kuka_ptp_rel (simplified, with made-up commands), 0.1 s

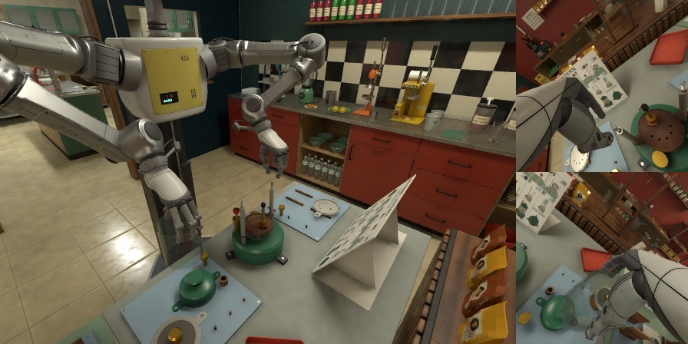R joints 94 73 -137 137 11 -56 119, 505 -277 282, -3 -6 -100, 100 0 -3, 97, tips 10 -2 135, 29 109 133, 6 113 132, -23 105 130. L joints 87 47 -114 135 28 -76 126, 521 83 286, -1 0 -100, -100 -1 1, 16, tips 15 -28 134, 17 -73 135, 7 -47 80, -11 -43 72. Torso joints 905. Base. Camera 980 -506 700, -59 65 -48, 74 67 0

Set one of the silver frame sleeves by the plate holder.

R: PTP_REL {A1 -5.57, A2 2.89, A3 3.46, A4 -0.83, A5 -2.36, A6 0.93, A7 -2.43}
R: GRIP(81.8)
L: PTP_REL {A1 -1.62, A2 -1.04, A3 -0.67, A4 -1.53, A5 -1.69, A6 0.18, A7 0.48}
